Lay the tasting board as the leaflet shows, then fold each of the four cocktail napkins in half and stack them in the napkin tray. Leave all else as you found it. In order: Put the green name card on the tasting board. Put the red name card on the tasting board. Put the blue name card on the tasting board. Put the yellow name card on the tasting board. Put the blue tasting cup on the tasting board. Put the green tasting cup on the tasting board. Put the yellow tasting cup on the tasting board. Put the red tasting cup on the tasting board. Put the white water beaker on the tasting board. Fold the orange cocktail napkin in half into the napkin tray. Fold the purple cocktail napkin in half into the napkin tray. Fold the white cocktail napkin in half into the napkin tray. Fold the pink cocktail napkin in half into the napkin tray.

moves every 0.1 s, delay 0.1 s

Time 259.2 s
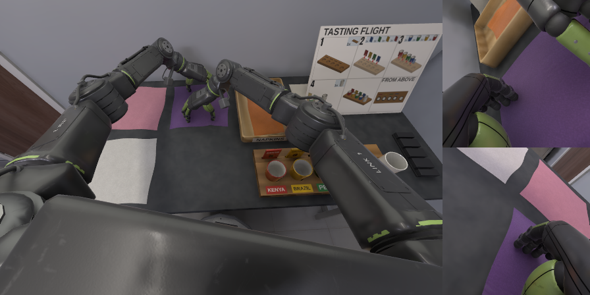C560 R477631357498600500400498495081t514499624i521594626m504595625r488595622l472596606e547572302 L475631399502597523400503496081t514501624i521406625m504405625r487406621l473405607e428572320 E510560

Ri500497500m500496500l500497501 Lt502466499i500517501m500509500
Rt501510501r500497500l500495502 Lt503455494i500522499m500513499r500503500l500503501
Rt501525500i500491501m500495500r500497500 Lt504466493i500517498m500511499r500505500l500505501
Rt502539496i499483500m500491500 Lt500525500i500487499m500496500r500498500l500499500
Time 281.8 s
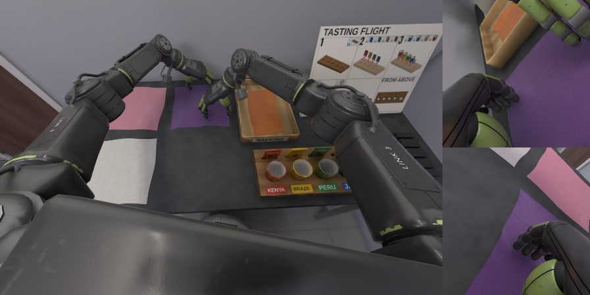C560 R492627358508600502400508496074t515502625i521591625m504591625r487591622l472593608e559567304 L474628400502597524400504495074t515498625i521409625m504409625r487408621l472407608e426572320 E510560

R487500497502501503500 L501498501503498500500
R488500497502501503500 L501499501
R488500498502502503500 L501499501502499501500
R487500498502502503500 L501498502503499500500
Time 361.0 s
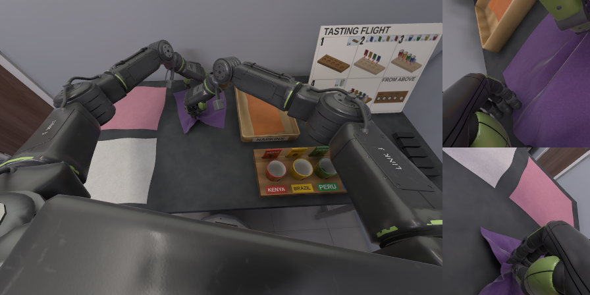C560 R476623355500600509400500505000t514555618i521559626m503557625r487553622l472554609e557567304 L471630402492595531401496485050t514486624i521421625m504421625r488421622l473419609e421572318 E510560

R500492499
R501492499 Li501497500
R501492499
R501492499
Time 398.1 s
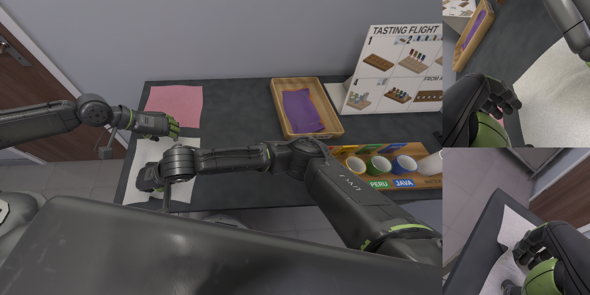C560 R450631286500600505400500507014t517540620i521566623m504571624r487572622l472574609e549592294 L450623330501597526400503493049t515485624i521422625m504421625r487420621l472419609e371554272 E510560

R501500499500501500500t502518493m500491498r500495500l500495500
R501499499500502500500t500506499i499492499m500494500r500494500l500494500
R500499499500502501500t500501501i499494499r500494500l500494500
R500499499500502501500t500500501i499493499r500495500l500495500
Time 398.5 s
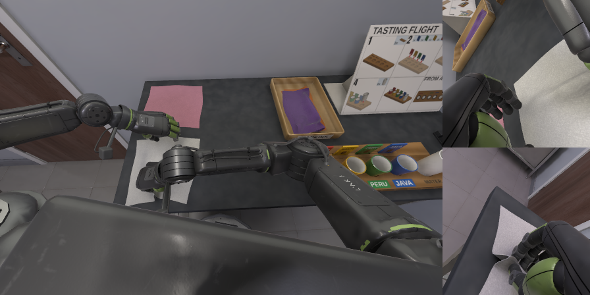C560 R450631286500600505400499509000t517549617i520562624m504563623r487565622l472567609e549592294 L450623330501597526400503493049t515485624i521422625m504421625r487420621l472419609e371554273 E510560

R500499499500502500500t500499502i500494499m500498500r500495500l500495500
R500499499500503500500m500498500
R501500499500503500500t500501501i500494498m500497500
R501500499500502500500t501513494i500488495m501494498r500498500l500498500
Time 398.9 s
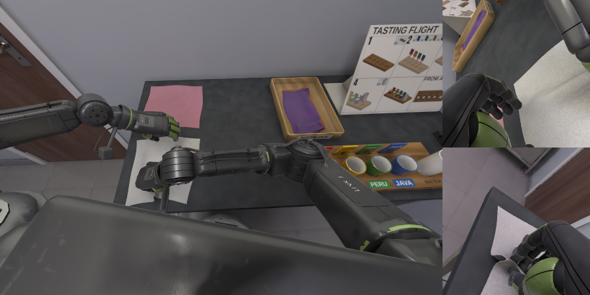C560 R450631286500600505401499513000t517547619i521560624m504562624r487560622l472562609e549593293 L450623330501597526400503493049t515485624i521422625m504421625r487420621l472419609e371554272 E510560

R501500499501502500500i500488496
Rt501511495m500495499r500498500l500498500
Rt501509496i499489497m500496499
Rl501499500
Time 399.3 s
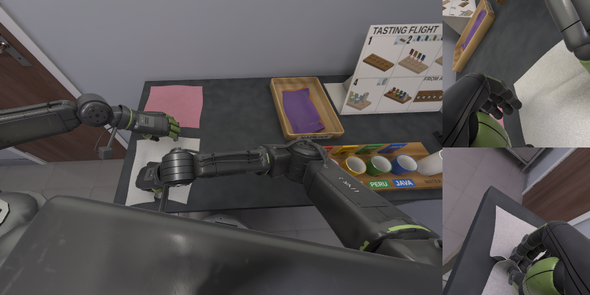C560 R450631286500600506401499515000t517547620i521560625m504560624r487558622l472560609e549593293 L450623330501597526400503493049t515485624i521422625m504421625r487420621l472419609e371554273 E510560

Rt502518491i499484494m500493498r500498500l501498500
Rt502520490i499483494
Rt503523487i499481492m500492497
Rt503524486i499480492m501492497r500499500l500499500
Ri499479491r500498500l500498500
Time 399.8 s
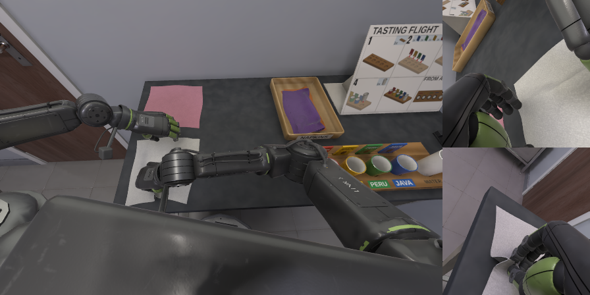C560 R449631286500600505401499515000t517549620i520560625m504556623r487556622l473558609e549593293 L450623330501597526400503493049t515485624i521422625m504421625r487420621l472419609e371554273 E510560

Rt503524486m500493497
Ri500478491m500493497
hold
R501500500
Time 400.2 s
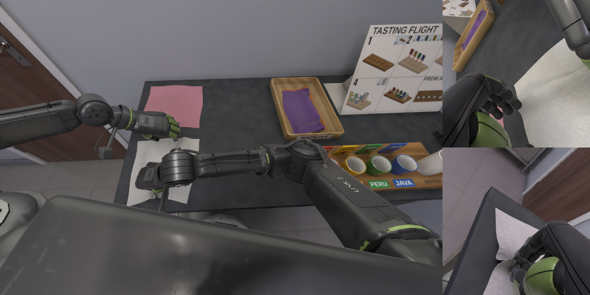C560 R449631286500600505401499515000t516550620i516561625m504556623r487554622l473556609e549593293 L450623330501597526400503493049t515485624i521422625m504421625r487420621l472419609e371554273 E510560

Rr500499500l500499500
Rm501493497
Rt504524485
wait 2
R501499500500499500500
R501497500500498500500
R501494500500497500500
R501492499499495500500
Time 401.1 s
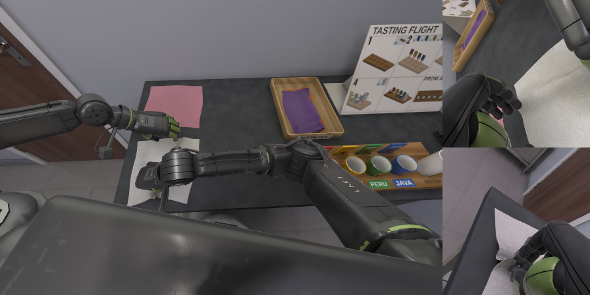C560 R450630286500600505401499513000t516550620i516561625m504556624r487554622l473555609e549592294 L450623330501597526400503493049t515485624i521422625m504421625r487420621l472419609e371554273 E510560

R502491499499494500500
R502490499500494500500
R502491499500494500500
R501492499499495500500
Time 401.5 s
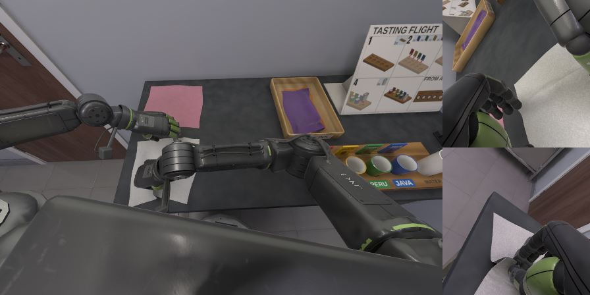C560 R450627286499600505400499504000t516550620i516561625m504556624r487554622l473555609e549589296 L450623330501597526400503493049t515485624i521422625m504421625r487420621l472419609e371554272 E510560

R501494499499497499500
R501495499500498499500
R501497499500498500500
hold
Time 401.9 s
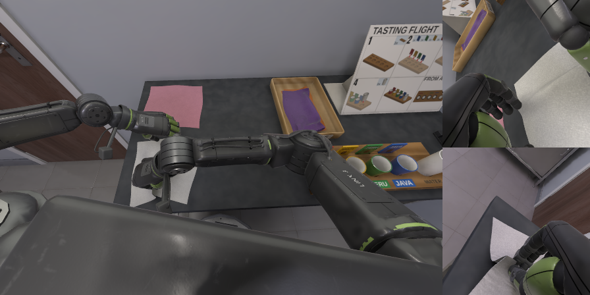C560 R450625286500600504400500499000t516550620i516561625m504556624r487554622l473555609e549588296 L450623330501597526400503493049t515485624i521422625m504421625r487420621l472419609e371554272 E510560

hold
hold
Lt500504500i500495500m500496500r500496500l500495500
L502500499t500516500i500483500m500484500r500484500l500488499
L502501499500499501500t500525499i500475499m500475500r500475500l500481495
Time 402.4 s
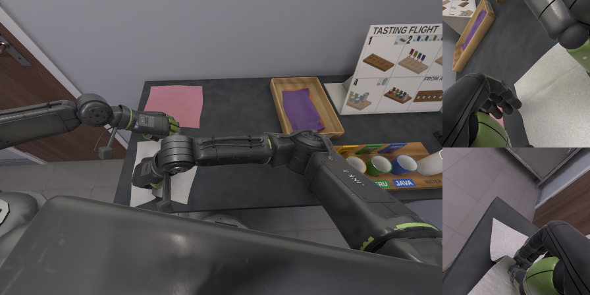C560 R450625286500600503400500499000t516550620i516561625m504556624r487554622l473555609e549588296 L450623330501597526400503493060t515490624i521415626m504415626r487415621l472413609e371554273 E510560

L502502499i500480499
L502501498l500490495
L502501498
hold
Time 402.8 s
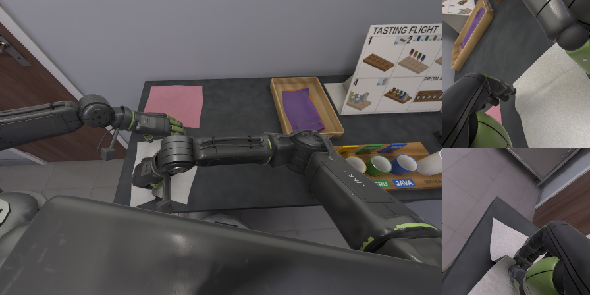C560 R450625286500600503400500499000t516550620i516561625m504556624r487554622l473555609e549588296 L451624329500597526400502492096t515511623i521395624m504395626r487395621l472397603e371554273 E510560

L502501499500499501500
L502501499
L502501498
L502501498
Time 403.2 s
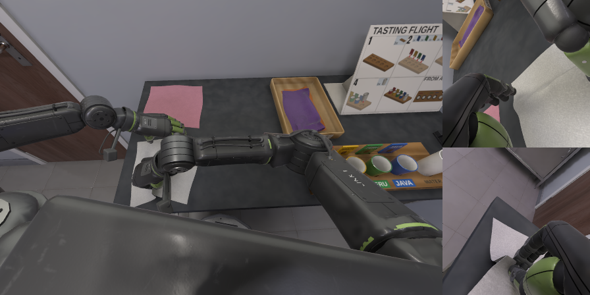C560 R450625286500600503400500499000t516550620i516561625m504556624r487554622l473555609e549588296 L451625329499597526400502491096t515511623i521395624m504395625r487395621l472397603e371555274 E510560

L502501498500499501500
L502503499
L501505499
L501505499
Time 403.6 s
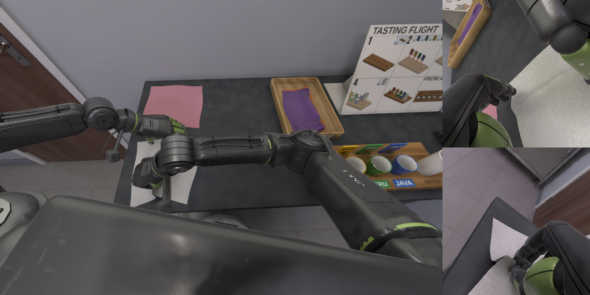C560 R450625286500600503400500499000t516550620i516561625m504556624r487554622l473555609e549588296 L451627329498597526400501490096t515511623i521395624m504395625r487395621l472397603e372555275 E510560

L501505499
L501505499
L501504499
L501503499
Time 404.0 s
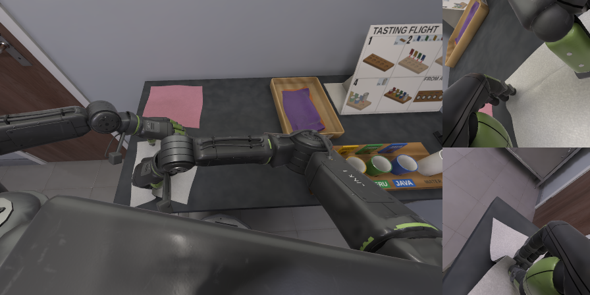C560 R450625286500600503400500499000t516550620i516561625m504556624r487554622l473555609e549588296 L451629329498597526400501490096t515511623i521395624m504395625r487395621l472397603e372556275 E510560

L501502499
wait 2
L501499498
hold
Lt500496501r501504500l500502501
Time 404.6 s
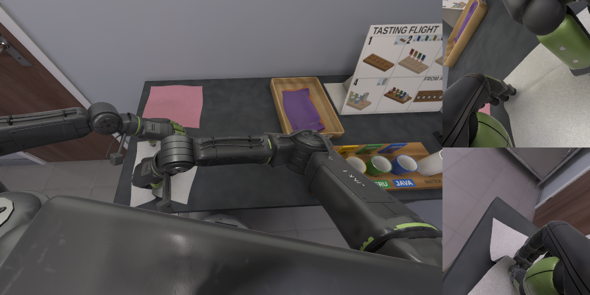C560 R450625286500600503400500499000t516550620i516561625m504556624r487554622l473555609e549588296 L451630329498597526400501490096t515511623i521395624m504395625r487395621l472397603e372556275 E510560

L500500499t500498501i500503501m500502500r501502500
L500500498t500495501i500505501m500505500r500504500l500503502
L499500498
L499499499500499501500t500494501i500501500m500501500r500504500l500501501
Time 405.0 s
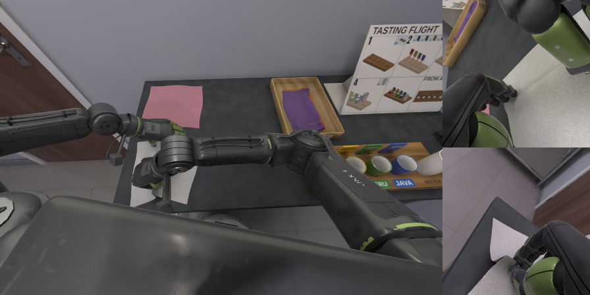C560 R450625286500600503400500499000t516550620i516561625m504556624r487554622l473555609e549588296 L451631329498597526400501490092t515506624i521400626m504399625r487399621l472401605e372556275 E510560

Lt500481502i500508502m500504500r500505500l500502501
L500498499t500496500i500505500m500505500r500506500l500503502
Lt500500499i500503499l500503501
L499499499t500504499i500501499m500505500r500505500l500504502
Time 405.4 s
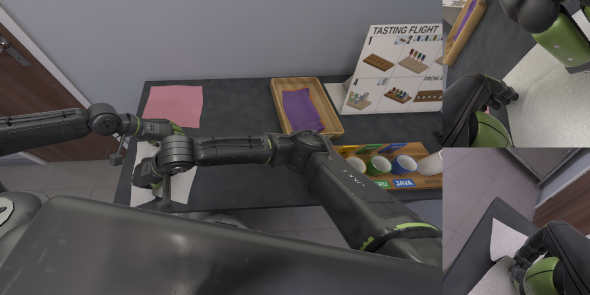C560 R450625286500600503400500499000t516550620i516561625m504556624r487554622l473555609e549588296 L450631329497597526401500489078t515498625i521405626m504404625r487405621l472404607e372556275 E510560

L499499499500499500500t500499499i500503499m500505500l500502501
L499499499t500497500i500505500m500505500r500505500l500504502
L499499498t500497500i500505500m500505500
Lt500495500m500501500r500505501l500505501
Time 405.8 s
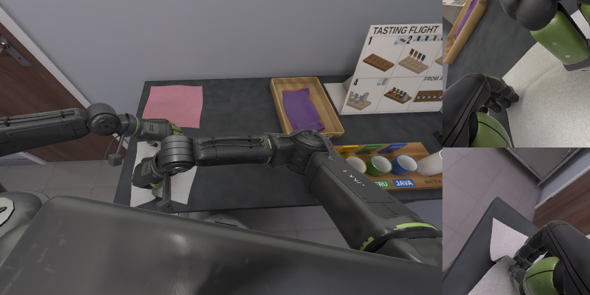C560 R450625286500600503400500499000t516550620i516561625m504556624r487554622l473555609e549588296 L449631329497597525401500488072t515497625i521409625m504410625r488410621l472409608e372556274 E510560

L500499499501499500500t501482499i500509500m500504499l500504501
L499499499t500497500i500505500m500505500r500505500l500505500
L499499499500499500500t500498500i500505500r500504500
L500499499i500503500m500505500
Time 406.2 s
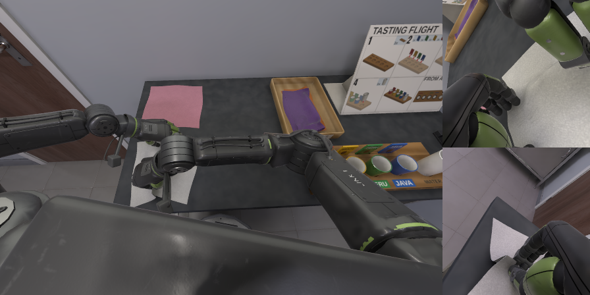C560 R450625286500600503400500499000t516550620i516561625m504556624r487554622l473555609e549588297 L449631329497597526401500487059t515489625i521415625m504415625r488416622l473415609e371555273 E510560

L500499499t500492499i500504500m499500500r500504500l500502500
Lt501481498i500508500m500502500r500503500l500502500
Lt501473495i500513499m500505499r500503500l500503500
Lt499508500i500499500m500502500r500498500l500499500
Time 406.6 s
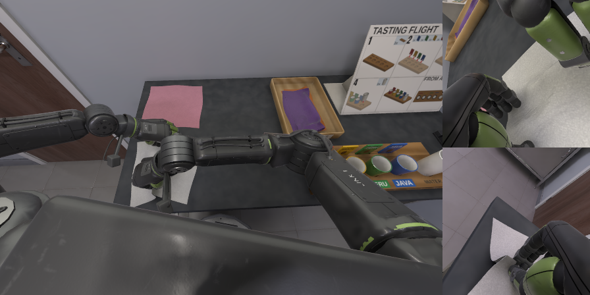C560 R450625286500600503400500499000t516550620i516561625m504556624r487554622l473555609e549588296 L449631329497597526401500487037t516472623i521423625m504418625r488420622l472418609e371555273 E510560

hold
Lt499519502r500498500
Li500494500
R501498499
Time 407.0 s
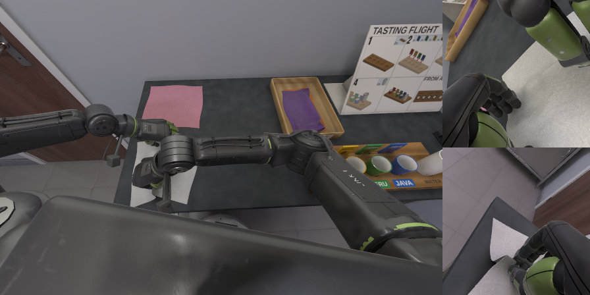C560 R450625286500600503400500499000t516550620i516561625m504556624r487554622l473555609e549588297 L449631329497597526401500487054t515488624i521419625m504418625r488418622l472416609e371555273 E510560

R501497499 Li501497500
R502495499
R502492499
R502490499499499500500
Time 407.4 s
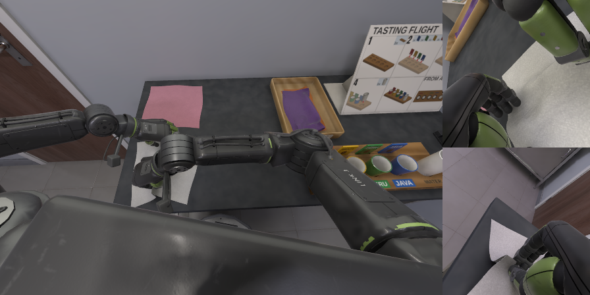C560 R451623286500600503400500499000t516550620i516561625m504556624r487554622l473555609e549587297 L449631329497597526401500487056t515488624i521417625m504418625r488418622l472416609e371555273 E510560

R502490499
R502491499
R502492499 Li500500501
R501493499499499500500
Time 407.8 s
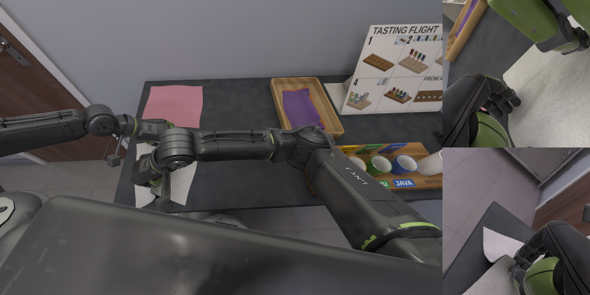C560 R451619286500600502400500498000t516550620i516561625m504556624r487554622l473555609e549585298 L449631329497597526401500487056t515488624i521417625m504418625r488418622l472416609e371555273 E510560

R501495499 Li500501500
R501496499
hold
hold
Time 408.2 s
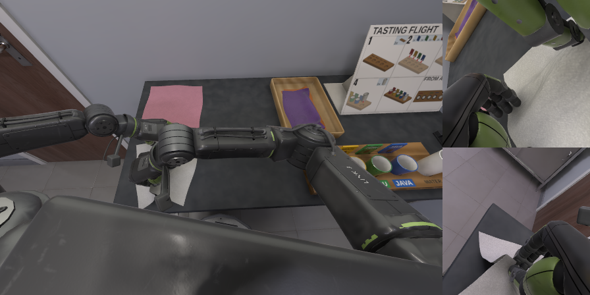C560 R451618286500600501400500497000t516550620i516561625m504556624r487554622l473555609e549585298 L449631329497597526401501487056t515488624i521417625m504418625r488418622l472416609e371555273 E510560

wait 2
L502500498501497499500t500497500i500501500m500501500r500506500l500505500
R501499499 L503500498502494498500t501489500i500506500m500503500
L503500498502495499500t502476497i499512499m500506499l500505500
Lt502473494i499514498m500508498r500503500l500503500
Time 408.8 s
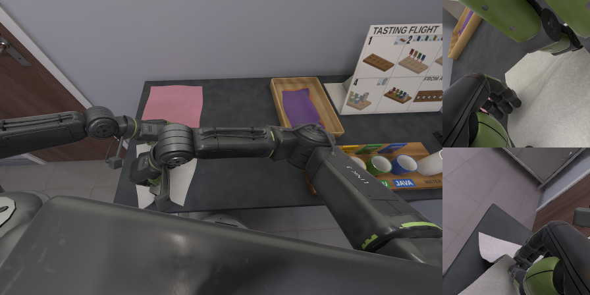C560 R451618286500600502400500497000t516550620i516561625m504556624r487554622l473555609e549585298 L449631329498596527402503482048t515483624i521421625m504420625r488423622l472420609e371555272 E510560

L501499499500499500500t504465487i499520495m500513497r500505500l500506500
L501499499500499500500t503473489i500518496m500513498r500508500l500508500
L501499499500498500500t501489496i500510498r500508500l500508500
L501498498500498499500t499503503i500504500m500505501r500508500l500508500
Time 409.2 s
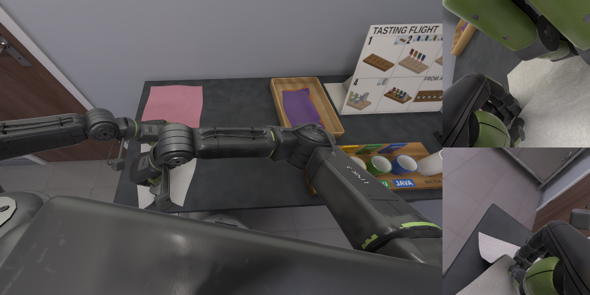C560 R451618286500600501400500497000t516550620i516561625m504556624r487554622l473555609e549585298 L449631329497596527402503480000t518450615i521438623m504435622r488429622l472428609e371555272 E510560

L501498499501498499500t498509506i500502501m500501502r500507500l500507500
Lt498514507i500499501m500499502r500506500l500506500
L501499499500498500500i500499501m500500501r500505500l500504500
L501499499500497499500t499505502i500500501m500502501r500504500l500504500
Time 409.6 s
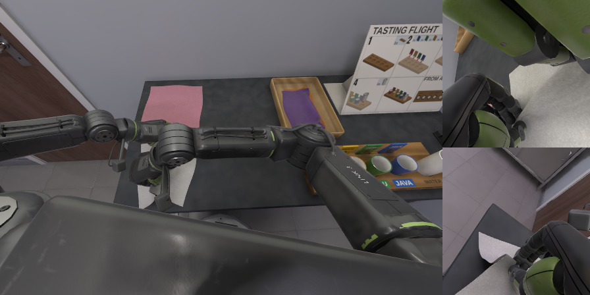C560 R451618286500600502400500497000t516550620i516561625m504556624r487554622l473555609e549585298 L449631329497596528403504477008t516460622i521438624m504437624r488438622l472436609e371555272 E510560

L501499498500497499500t500498500i500502500m500502500
L500499498500497499500t499504502i500501501m500502501r500499500l501499500
L501499499501498500500t500500501m500501500r500501500l501501500
L501499499501499500500t499505501r500498500l500498500
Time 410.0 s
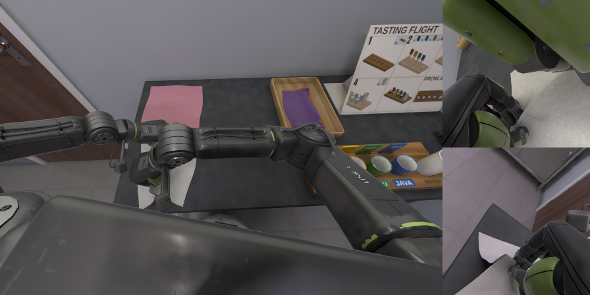C560 R451618286500600502400500497000t516550620i516561625m504556624r487554622l473555609e549585298 L449631329498596528404505472010t515464624i521439625m504439625r488440622l472438609e371555271 E510560

L501499499500499500500
Ll500498500
Li501500500
Lt500496500i501505500m500504500r500506500l500505500
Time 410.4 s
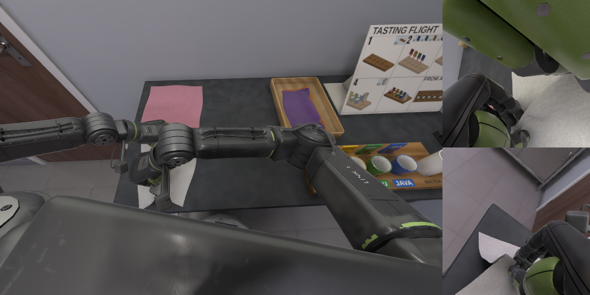C560 R451618286500600502400500497000t516550620i516561625m504556624r487554622l473555609e549585298 L449631329497596528404505471013t515467624i521439625m504439625r488439622l472437609e371555271 E510560

hold
Li500505500m500504500r500506500l500505500
Lt500496500i499507499m500505500r500506500l500505500
Li499507499r500506500l500505500
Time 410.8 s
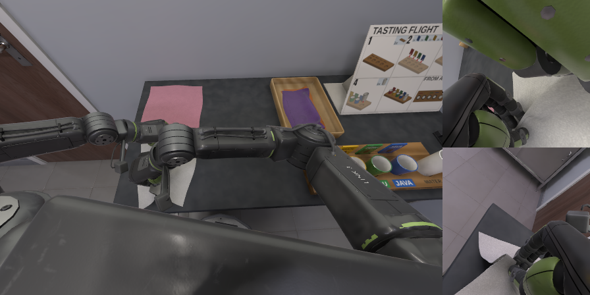C560 R451618286500600502400500497000t516550620i516561625m504556624r487554622l473555609e549585298 L449631329497596528404506472004t515462624i521443626m504444625r487446622l472443609e371555271 E510560

Lt500497500i500507499m500505500r500506500l500505500
Lt500496500i500506499m500505500r500505499l501505500
Lt500495500i500507499m500505500l501505500
Lt500494500m500506500
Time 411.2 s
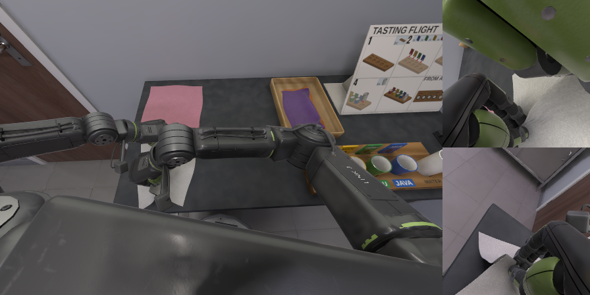C560 R451618286500600502400500497000t516550620i516561625m504556624r487554622l473555609e549585298 L449630329497596528404506472000t515462625i521447626m504448626r487453621l472449609e371555271 E510560

Lt501489497i499507498m500504498
Lt503473489i498515494m501509495
Lt505459478i497523489m502513492
Lt507456475i498526487m502514492
hold
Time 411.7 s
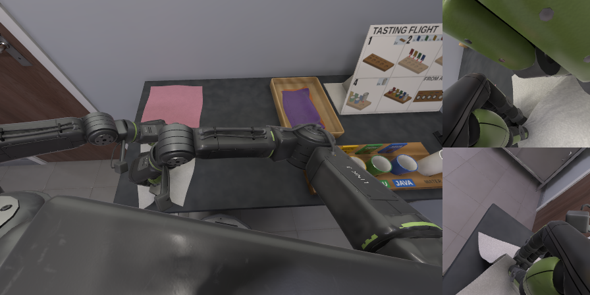C560 R451618286500600502400500497000t516550620i516561625m504556624r487554622l473555609e549585298 L449630329497596528404506472000t514461625i521448626m501449626r487453621l473451609e371555271 E510560

hold
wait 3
L501499499500502501500
L500497499500504501500
L500495499500505501500
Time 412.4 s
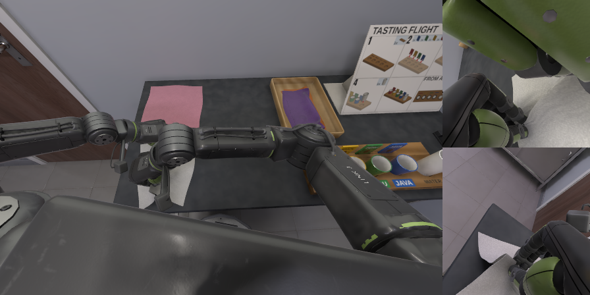C560 R451618286500600502400500497000t516550620i516561625m504556624r487554622l473555609e549585298 L449630329497596528404505473000t514460625i521447626m502451626r487453621l473451609e371555271 E510560

L500493499500506501500t506461478i497525488m503512493
L501492500500507502500t504468485i498521491m503510495
L501492500500507502500t503476490i498516493m501508496
L501492499500507501500t502478491i498515494m499507496
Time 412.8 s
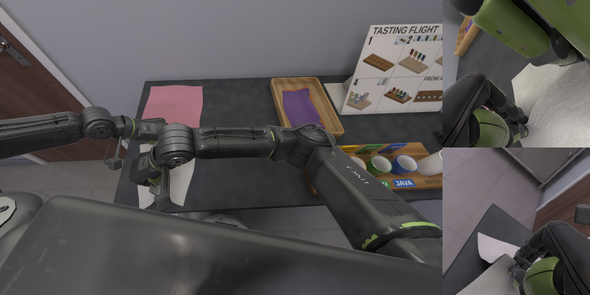C560 R451618286500600502400500497000t516550620i516561625m504556624r487554622l473555609e549585298 L449628329498596528402503483000t514460625i521447626m504450626r487453621l473451609e371554271 E510560

L500492499500507501500
L501492499500506501500
L501494499500505501500
L501495499500504501500
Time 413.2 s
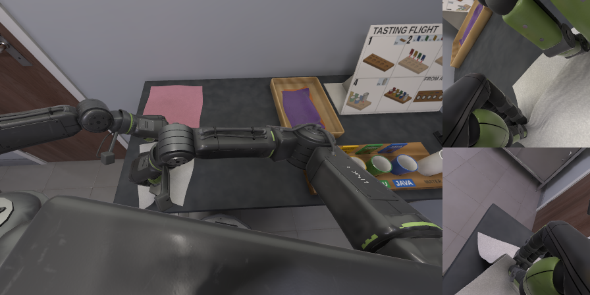C560 R451618286500600502400500497000t516550620i516561625m504556624r487554622l473555609e549585298 L449625329499596528400501492000t513460625i519447626m503450626r487453621l473451609e371554272 E510560

L501496499
L501498499500501501500
hold
hold
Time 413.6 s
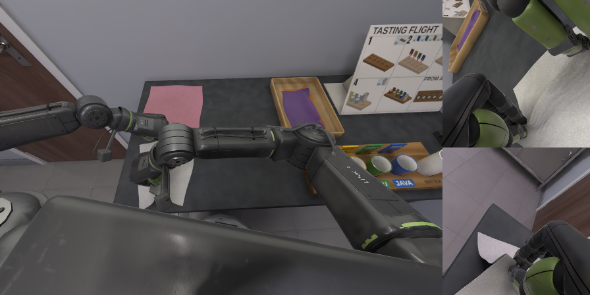C560 R451618286500600502400500497000t516550620i516561625m504556624r487554622l473555609e549585298 L449624329499596528400500496000t513460625i519447626m503450626r487453621l473451609e371554272 E510560

hold
R501497499e500493503 L501496499
R501494499e500488506 L501492499
R502492500500499500500e501487506 L501489499
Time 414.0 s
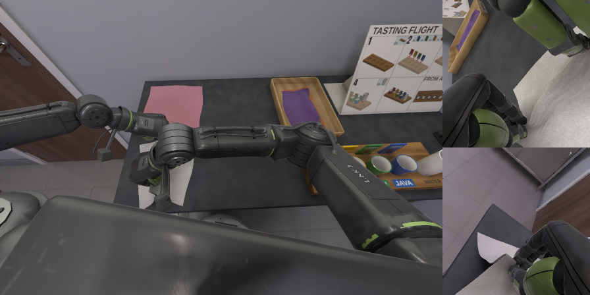C560 R451617286500600502400500497000t516550620i516561625m504556624r487554622l473555609e550582299 L449623329498596528400500495000t513460625i519447626m503450626r487453621l473451609e371554272 E510560

R502490500499499500500e501487506 L501487499501500500500
R502489500 L501486499
R502489500499499500500 L501487499
R501489500e500490504 L501487500
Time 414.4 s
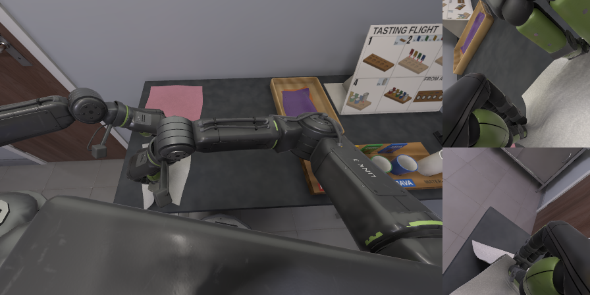C560 R452613287500600500400500496000t516550620i516561625m504556624r487554622l473555609e550578301 L449617329499596529400500495000t513460625i519447626m503450626r487453621l473451609e370552270 E510560

R501489500e500487505 L501487500501500500500
R502490500e501486505 L501486500
R501489500e500485505 L501486500
R501489500e500487504 L501487500
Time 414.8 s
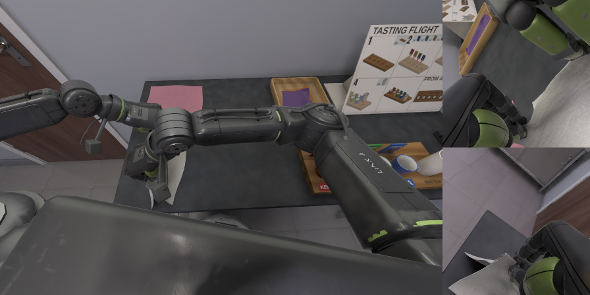C560 R452609287500600500400500495000t516550620i516561625m504556624r487554622l473555609e550571304 L449612330499596529400500495000t513460625i519447626m503450626r487453621l473451609e370551269 E510560

R501489501e500486504 L501487500
R502490501e501485504 L501486501501500500500
R502490501e501484504 L501486501
R501489500500500501500e500485503 L501487501
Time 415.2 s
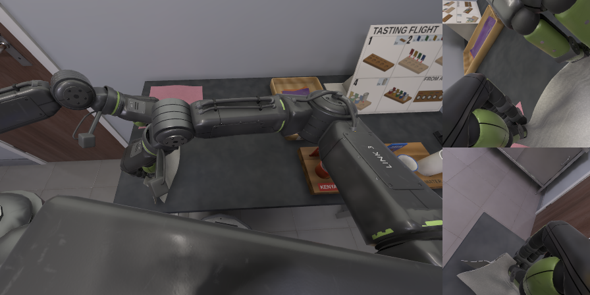C560 R453604288500600500400500495000t516550620i516561625m504556624r487554622l473555609e551565305 L449606330499595530400500495000t513460625i519447626m503450626r487453621l473451609e370550269 E510560

R501489500e499487502 L502487501
R502489500e499486502 L502486501
R502490501e499485502 L501487501
R501491501e500485502 L501488500501500500500
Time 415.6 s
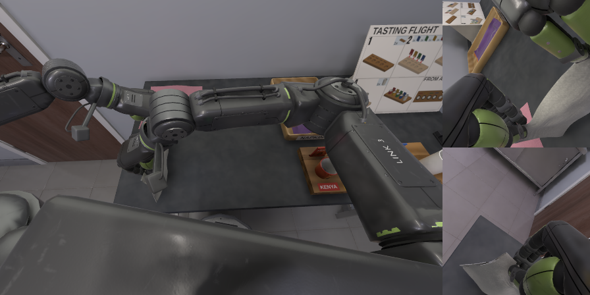C560 R453600289500600500400500495000t516550620i516561625m504556624r487554622l473555609e552559306 L449601331499595530400500495000t513460625i519447626m503450626r487453621l473451609e370550269 E510560

R501492500e498488501 L501490500
R501494499e499488501 L501492500
R501495499e500487501 L501494500
hold
